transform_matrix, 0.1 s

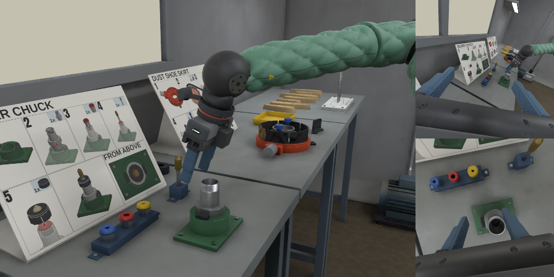R 569 -315 142, 32 1 -95, 5 -100 0, 64. L 578 239 354, 42 -90 -14, -91 -42 3, 110. Base. Camera 169 311 429, 49 -82 -28, -86 -51 0
right matrix: 0.947 0.049 0.318 0.569 0.047 -0.999 0.013 -0.315 0.318 0.003 -0.948 0.142; gripper: 0.064
left matrix: 0.088 -0.905 0.416 0.578 -0.111 -0.424 -0.899 0.239 0.990 0.033 -0.138 0.354; gripper: 0.110
base: 0.000 0.000 0.000

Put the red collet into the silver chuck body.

right matrix: 0.948 0.037 0.317 0.612 0.036 -0.999 0.009 -0.281 0.317 0.003 -0.949 0.136; gripper: 0.050
left matrix: 0.089 -0.905 0.416 0.579 -0.110 -0.424 -0.899 0.240 0.990 0.034 -0.138 0.353
base: 0.000 0.000 -0.001
